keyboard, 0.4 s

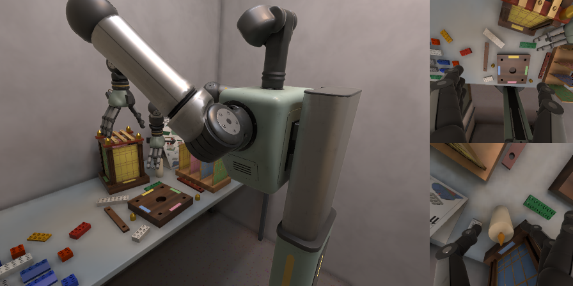R -280 511 1080, 1 100 -2, -4 -2 -100, 70, tips 0 -46 145, 23 103 129, 0 42 147, -23 103 129. L -333 252 812, 0 100 0, 63 0 77, 126, tips 0 76 145, 23 -74 147, 0 -74 147, -23 -74 147. Base. Camera 604, 1 34 94, 100 -4 0

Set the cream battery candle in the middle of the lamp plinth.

R> f1 x16 thumb 0 5 0 middle 0 -2 0
